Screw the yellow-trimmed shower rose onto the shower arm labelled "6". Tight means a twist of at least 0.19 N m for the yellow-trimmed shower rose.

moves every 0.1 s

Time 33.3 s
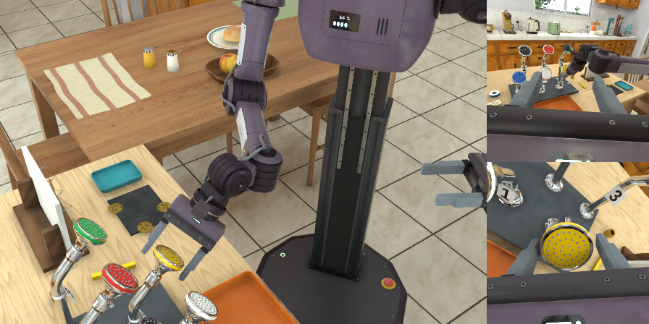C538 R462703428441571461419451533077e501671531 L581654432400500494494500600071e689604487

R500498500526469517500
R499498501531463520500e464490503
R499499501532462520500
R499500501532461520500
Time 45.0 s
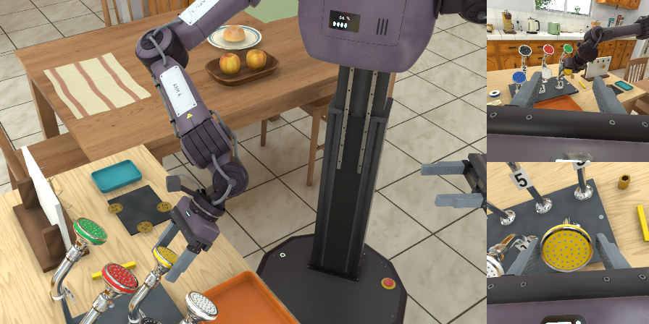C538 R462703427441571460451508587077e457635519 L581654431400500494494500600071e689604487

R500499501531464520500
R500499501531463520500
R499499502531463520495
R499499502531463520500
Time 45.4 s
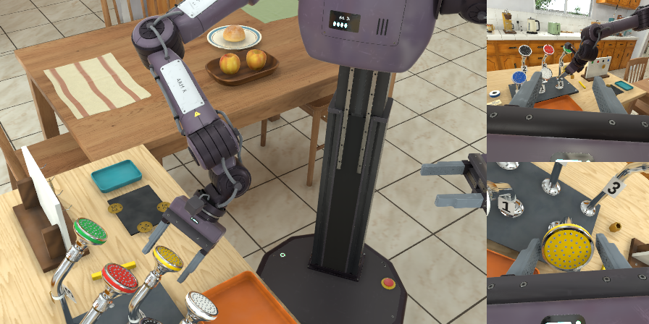C538 R462703427441570461421460547077e457626512 L581654431400500494494500600071e689604487

R500499501529466519500
R500499501518479511500
R500499502506493503500
hold
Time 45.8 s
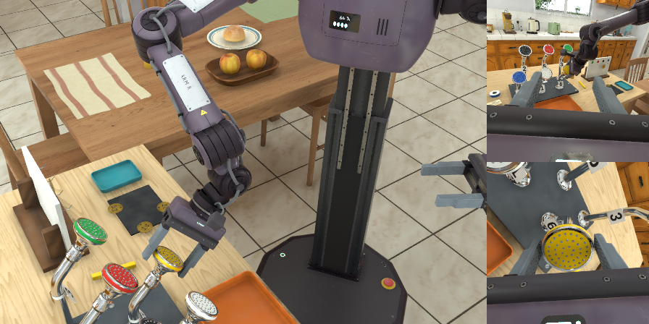C538 R462703427441571461424435497072e457621508 L581654431400500494494500600071e689604487

R499500501499500500494
hold
R500499501500500500494
hold
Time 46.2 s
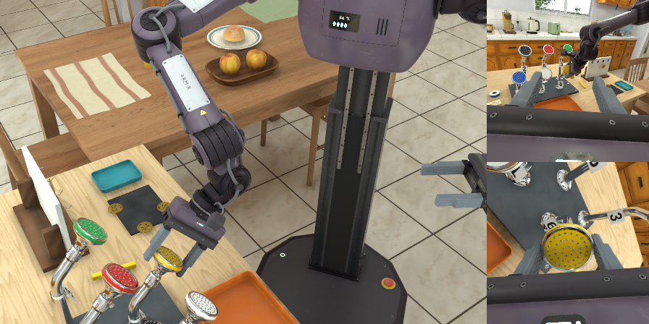C538 R462703427441571461424435497064e457621508 L581654431400500494494500600071e689604487

hold
hold
R500499501486516491494
R500499501473532482500
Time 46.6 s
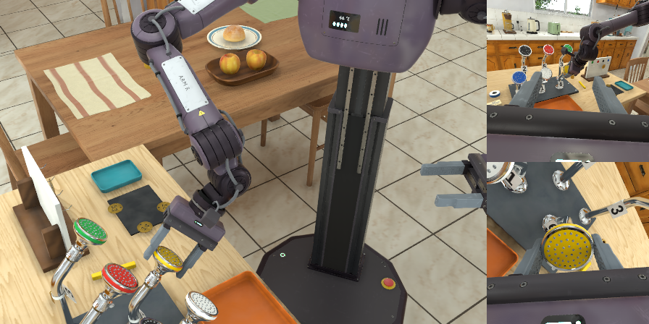C538 R462703427441571461421439509064e457622509 L581654431400500494494500600071e689604487

R500499501469536480500
R500499501469536480500
R500498501469537480500
R500498501469537479500
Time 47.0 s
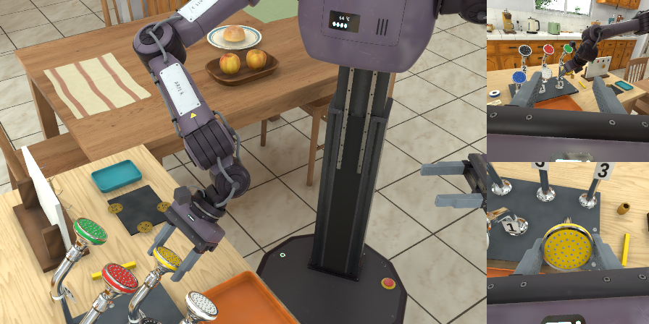C538 R462703427441571461432484572064e457631516 L581654431400500494494500600071e689604487

R499498502469537480500
R499498502469537480500
R499498502469537480500
R499498502469537480500 L501498503
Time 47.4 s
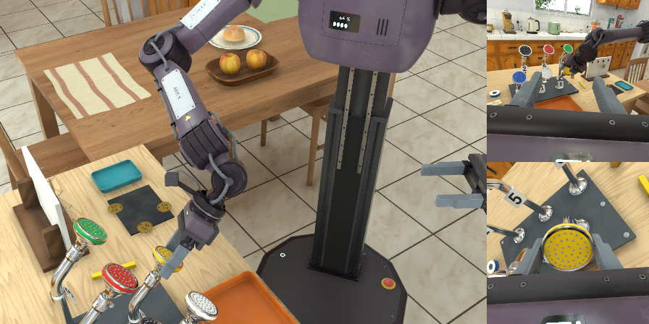C538 R462703427441571461493544590064e458640523 L581654431400500494494500600071e689604487

R499498503469537480500
R499498503469537480500
R499499503469537480500
R499499503469537480500
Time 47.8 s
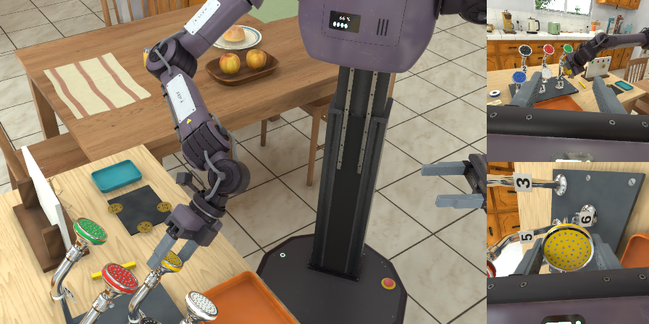C538 R462703426441571460553570547064e460647529 L581654431400500494494500600071e689604487

R499499503470537480500
R499499504470536480500
R499500504469536480500
R499500504469537480500
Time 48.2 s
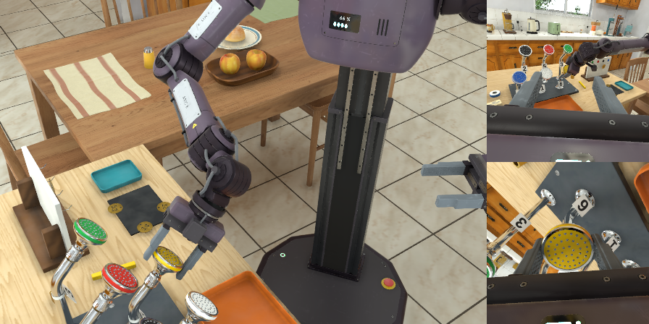C538 R462703426441571460581554477064e463652533 L581654431400500494494500600071e689604487

R500500504469537480500
R500500504470537480500
R500500503470536480500
R500500503470536480500
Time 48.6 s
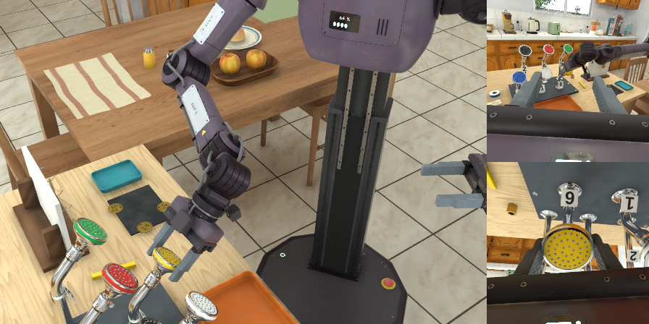C538 R462703427441571461560505420064e467656535 L581654431400500494494500600071e689604487

R500500503469537480500
R500500503469537480500e513509498
R500500503469537480500
R500500503469536480500
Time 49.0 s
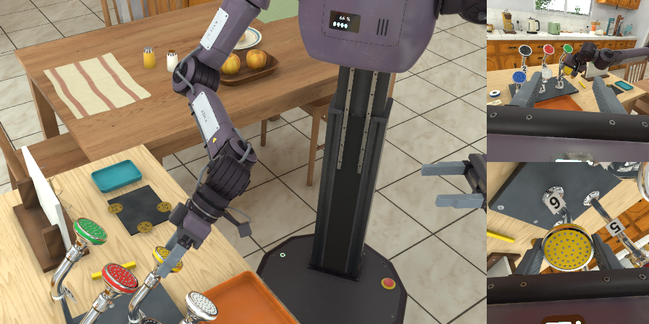C538 R462703427441571461502453412064e473660534 L581654431400500494494500600071e689604487

R501500502469536480500
R501500502469536480500
R501500502469537480500e528512495
R500500502469537480500
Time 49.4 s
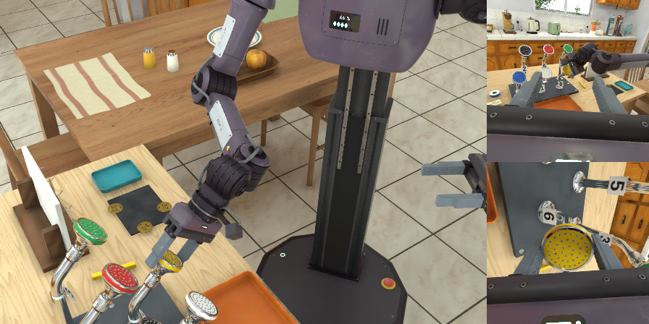C538 R462703427441571461444429457064e483666533 L581654431400500494494500600071e689604487

R500499501469536480500
R500499501470536480500e534510494
R500499501472533482500
R500499501476528485500
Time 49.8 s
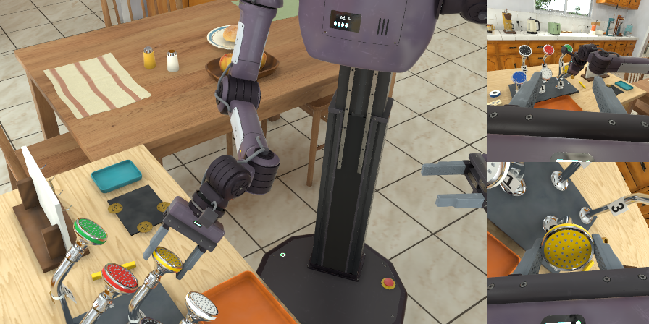C538 R462703427441571461419445520065e497670531 L581654431400500494494500600071e689604487

R500499501480524487504
R499497500483519490500e517501495
R499497500489512493500
hold
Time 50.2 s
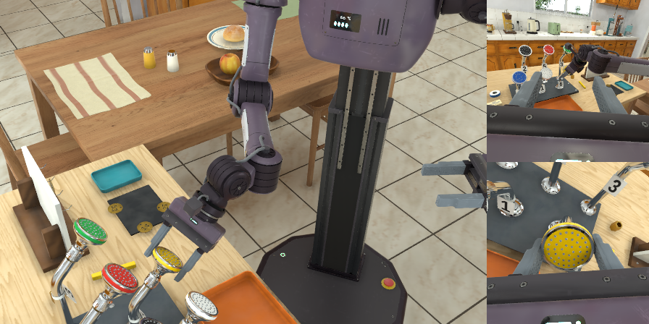C538 R462703427441571461421462548065e505671530 L581654431400500494494500600071e689604487

hold
R499498501
hold
hold
R499498501500500501521
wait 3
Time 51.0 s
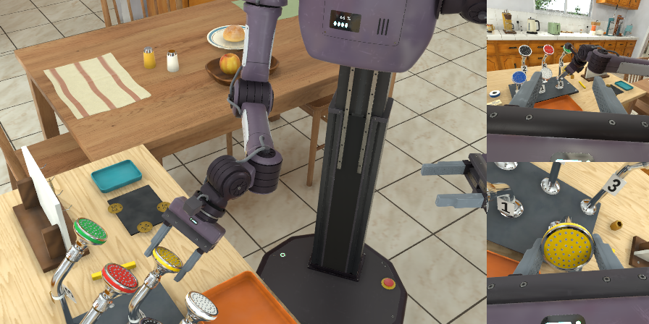C538 R462703427441571461422462549065e505671530 L581654431400500494494500600071e689604487

hold
R500499500500499500500
R502498501500499500513
R508491506
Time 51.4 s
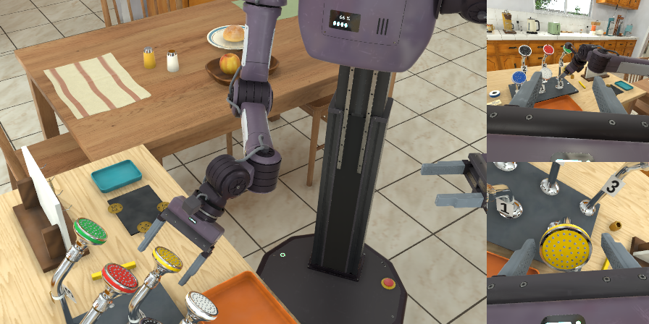C538 R462703427441571461421462549099e505671530 L581654431400500494494500600071e689604487

R514483512500500500504
R519482522
R521486531500500500504e513506514
R517496540e528509526
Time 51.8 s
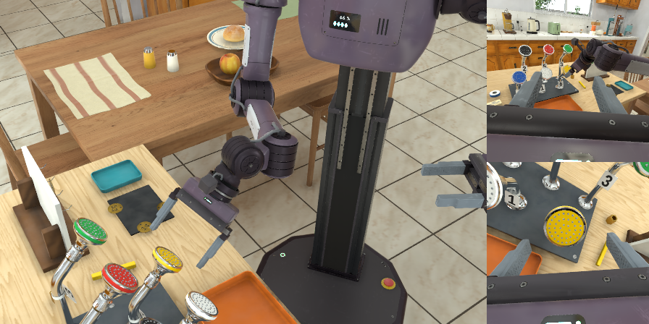C538 R470696436441571460421462549107e507673534 L581654431400500494494500600071e689604487

R513505544500500500504e536508535
R508508538e533505532
R505506527e525501523
R501503514e513499510
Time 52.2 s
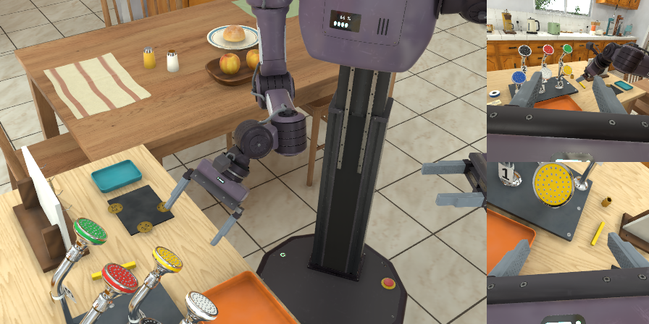C538 R474698451442571460421462548110e520675549 L581654432400500494494500600071e689604487

hold
R499500501
hold
hold
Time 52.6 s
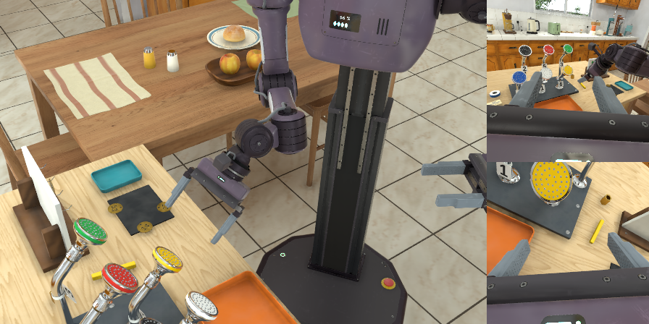C538 R474699452441571460421462548110e521675550 L581654431400500494494500600071e689604487

hold
hold
hold
hold
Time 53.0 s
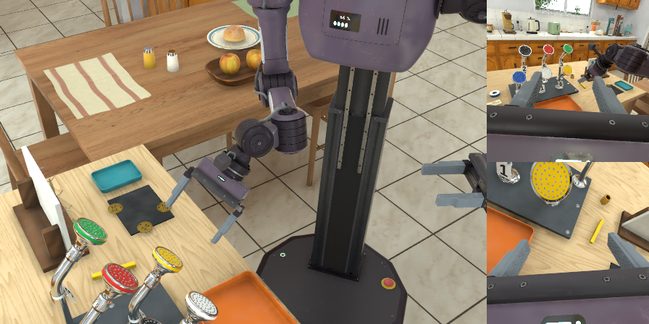C538 R474699452441571460421462549110e521675550 L581654431400500494494500600071e689604487

hold
hold
hold
hold
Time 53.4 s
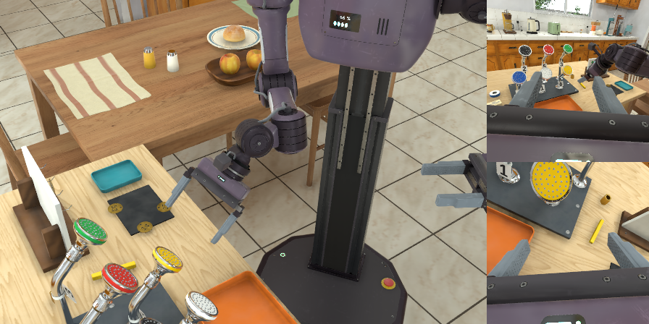C538 R474699452441571460421462548110e521675550 L581654431400500494494500600071e689604487

done
